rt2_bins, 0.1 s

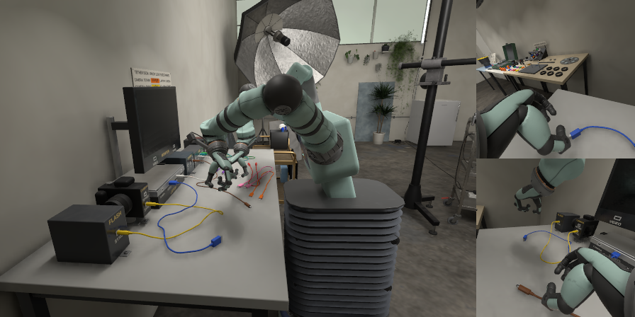R 395 165 87, -32 47 -82, 83 57 0, 10, tips 14 23 90, 15 55 92, 5 36 62. L 440 409 143, 29 41 -87, 82 -57 0, 13, tips 14 -22 90, 14 -57 92, 5 -37 62. Base. Camera 302 1064 423, 10 -96 -27, -99 -10 -2

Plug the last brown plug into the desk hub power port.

0 125 132 120 128 128 128 220 128 128 128 128 128 128 128 128 128 128 128 128 128 128 128 214 128 128 128 128 128 128 128 128 128 128 128 128
